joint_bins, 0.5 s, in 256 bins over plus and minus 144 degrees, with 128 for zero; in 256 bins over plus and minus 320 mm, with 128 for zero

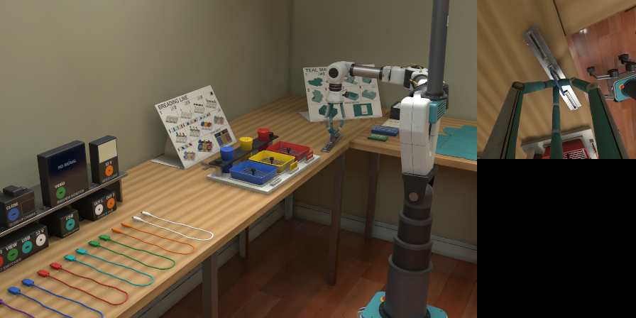R joints 86 69 -83 71 -93 90 54, 556 -514 913, 0 0 -100, -61 79 0, 0, tips 0 -6 199, 8 5 200, -5 2 199. Torso joints 337. Base. Camera -470 2017 1794, 49 -80 -35, -85 -52 0

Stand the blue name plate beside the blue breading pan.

129 129 127 147 130 130 147 4 128 128 128 128 128 128 128 128 128 128 128 128 128
